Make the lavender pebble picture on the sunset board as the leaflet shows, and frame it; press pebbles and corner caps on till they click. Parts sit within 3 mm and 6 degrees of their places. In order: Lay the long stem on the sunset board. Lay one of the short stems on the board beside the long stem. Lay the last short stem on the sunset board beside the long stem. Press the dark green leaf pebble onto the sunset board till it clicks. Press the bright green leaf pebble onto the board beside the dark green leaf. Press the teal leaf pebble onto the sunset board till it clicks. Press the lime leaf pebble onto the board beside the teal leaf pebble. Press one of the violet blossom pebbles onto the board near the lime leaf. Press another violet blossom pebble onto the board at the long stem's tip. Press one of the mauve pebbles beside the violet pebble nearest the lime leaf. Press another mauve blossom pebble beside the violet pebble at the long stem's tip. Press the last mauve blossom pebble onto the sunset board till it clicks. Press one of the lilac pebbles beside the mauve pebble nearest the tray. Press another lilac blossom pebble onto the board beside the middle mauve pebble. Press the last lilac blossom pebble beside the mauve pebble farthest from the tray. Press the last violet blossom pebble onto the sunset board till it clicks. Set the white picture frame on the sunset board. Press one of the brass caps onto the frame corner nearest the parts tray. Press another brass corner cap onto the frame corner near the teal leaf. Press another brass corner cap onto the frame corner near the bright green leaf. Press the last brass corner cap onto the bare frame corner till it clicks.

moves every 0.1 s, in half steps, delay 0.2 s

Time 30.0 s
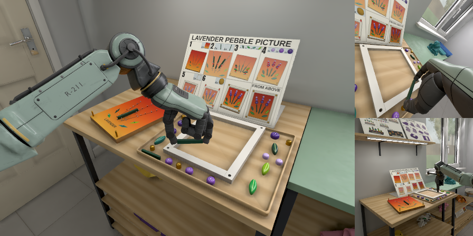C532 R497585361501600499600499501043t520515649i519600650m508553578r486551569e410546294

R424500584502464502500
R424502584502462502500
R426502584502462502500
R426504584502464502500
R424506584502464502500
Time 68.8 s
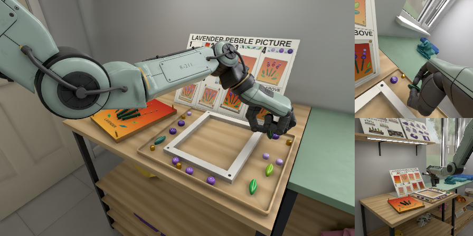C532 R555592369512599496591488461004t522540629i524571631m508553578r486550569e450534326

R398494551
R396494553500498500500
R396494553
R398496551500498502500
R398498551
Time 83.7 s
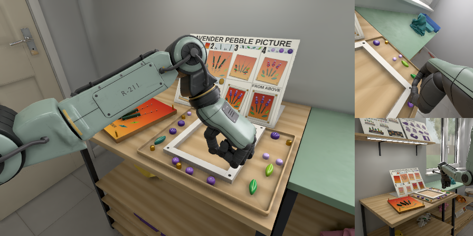C532 R526592337488599506588513454000t522547628i525563630m508553582r487550573e430544305

R529526475
R518522486i500499499
R509516495
R502510500500502498500
R500506502
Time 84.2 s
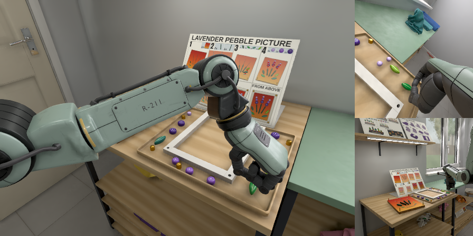C532 R535598328489599506587513453000t522547628i525563630m508553582r487550573e434544304

R500504500
hold
hold
R502500502
R505502509500498500500t500500499i501500500m500499501r500500501
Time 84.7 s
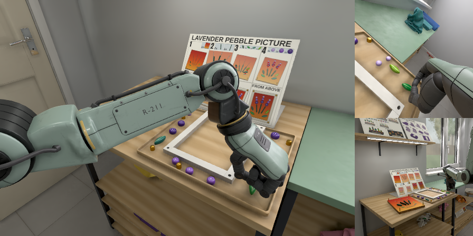C532 R536599328490599506587512452000t522547628i525563630m508553582r487550573e433544304

R510504515t500496500i500505500m499500503r500499503
R511506513t500492501i499510501m499500506r500499506
R507504509t500492501i498510501m500500506r500499506
R502504504i499506500
Rr500500501
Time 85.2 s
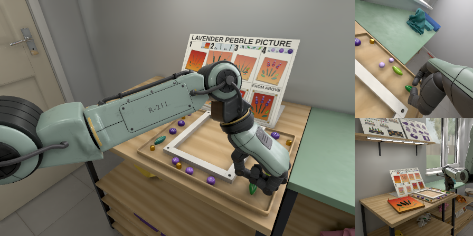C532 R538600331489599506587512453003t522541629i525572631m508553588r487548579e436543305

R500504500
R500508500t501501500
R500516500
R500520500t500501500
R500516500
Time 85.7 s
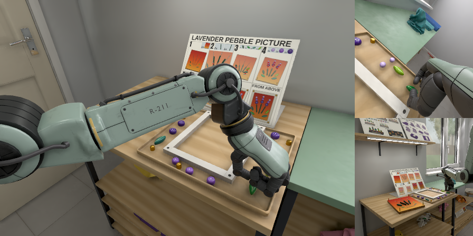C532 R538603331489599506587512453005t522539629i524574630m508553589r487548580e436543305

R500510500
hold
Ri499500500
hold
Ri499500501
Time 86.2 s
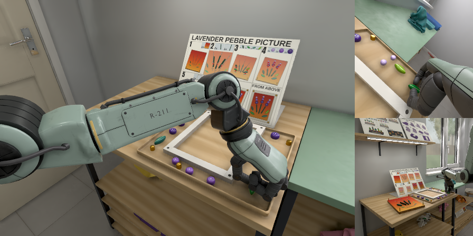C532 R538605331490599506587512453004t522539629i524573630m508553589r487548580e436543305

hold
R500498500498500500500
R500494500498500498500
R500486500497500494500
R498478502495500491500
R496468502495500489500i500500499
R496464500493500487500
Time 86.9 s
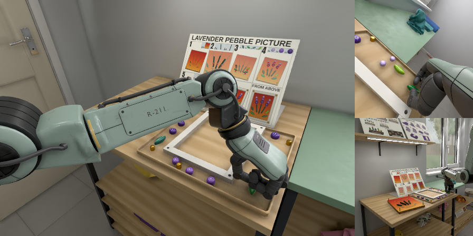C532 R538603331493600503588508453005t522540629i524573631m508553589r487548580e435543305

R498468502495500491500
R500476502
hold
hold
R500500500
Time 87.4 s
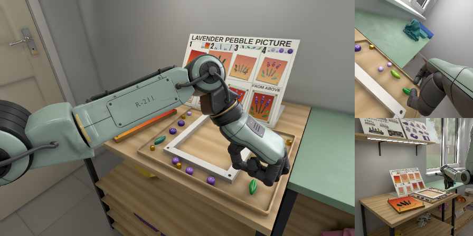C532 R538595331500600500588500452005t522540629i524573630m508553589r487548580e431544305

hold
Ri500500501
Rt501496505i499506507
Rt500483516i496521517
Rt499464520i496539518
Rt499457512i498538509
Rt500468503i500527500
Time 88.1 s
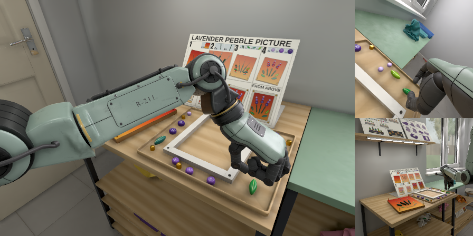C532 R538595331500600500588500452036t522521645i520598649m508553589r487548580e431544305

Rt498484499
Rt498494499
hold
hold
R500498498t500504501i500492502
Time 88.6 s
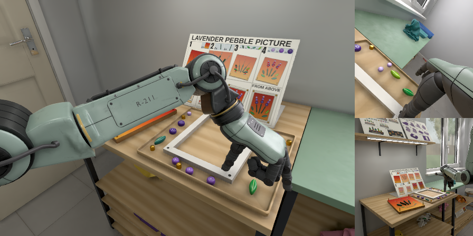C532 R538595331500600500588500452082t520487648i520625648m508553589r487548580e431544305

R500496498t500507501i500489501
R498496500t500510501i500487501
R498496500500498500500t500510500i500489500
R498496500t500507500i500490500
R498496498t500505498i500490500
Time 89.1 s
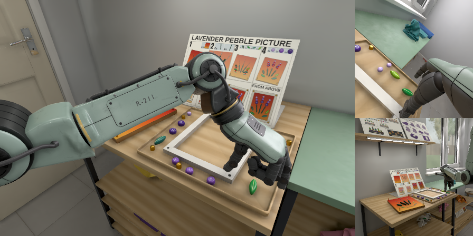C532 R538594331500600500588500453064t520498650i520609650m508553589r487548580e431544305

Rt500504499i500490500
R498498498t500507500i500490500
R498498498500498500500t500509500i500489500
R498498498t500510500i500489500
R496498498t499511500i500489500
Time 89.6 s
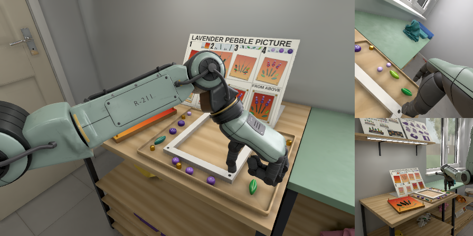C532 R537593331500600500589500454045t520508649i520593650m508553589r487548580e431544304

R496498498t500511500i501489500
R498498500500498500500t500511500i501490500
R498498500t500511500i500495500
R496498498500498500500t500511500i500497500
R496500498t500511500
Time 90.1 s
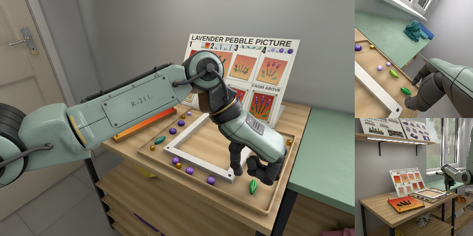C532 R536593330500600500589500455020t519525649i521577650m508553589r487548580e430544304

R498502498t500501499i500496499
R498502498500498500500t500504498i501493498m500500497r500500497
R496500498t500502500i500501500m499500500r500499500
R496500498t500502500i500501500r500500501
R496502498t500504500i500498500m500500498r500501499
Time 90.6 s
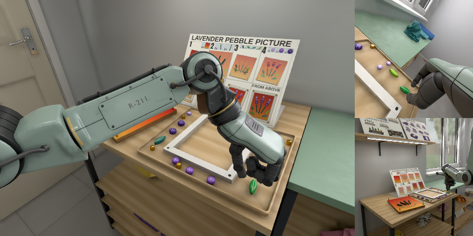C532 R536593329500600500590500456009t520535648i521572649m508553588r487548578e428545303

R496502498500498500500t500504499i500495499m500500496r500500496
R498502498t500504499r500500496
R498504498t500497501i499505501m500500503r500500503
R498504498t500498501m500500503r500500504
Rm500500503
